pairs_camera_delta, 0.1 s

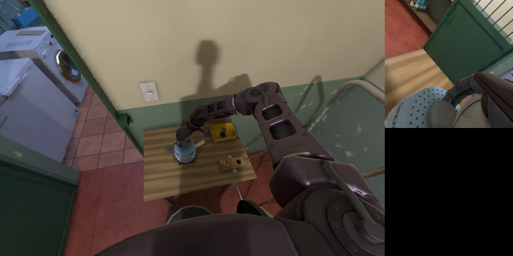R -42 79 715, 1 57 82, -92 32 -21, 32, tips 10 17 104, 20 61 105, 6 61 105, -9 36 47, -18 35 43. Base. Head -13 56. Camera 796, 0 -57 -82

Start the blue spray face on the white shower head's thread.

position x=-1 y=+1 z=+0 rotation rx=+0.0 ry=+16.4 rz=+24.9 grip=-15 thumb thumb_x=+5 thumb_y=+22 thumb_z=-6 index index_x=-2 index_y=-11 index_z=-3 middle middle_x=+0 middle_y=-13 middle_z=-4 ring ring_x=+0 ring_y=-1 ring_z=+0 little little_x=+0 little_y=+0 little_z=+0 | base forward=+0 left=+0 turn_left=+0.0 | head pan=+0.1 tilt=-0.1
